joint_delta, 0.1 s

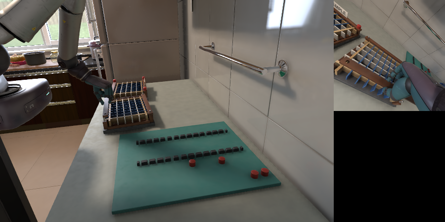R joints -17 53 51 130 69 -68 -34, 312 283 111, 3 1 -100, 100 4 3, 7, tips 15 30 125, 16 60 125, 7 43 71, -10 40 63, -20 35 60. Torso joints 740. Base. Camera 490 -651 437, 10 91 -40, 99 -13 -6

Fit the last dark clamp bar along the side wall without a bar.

R449529506461518470503493t501510498i502490497m500500500r500500500l500501500
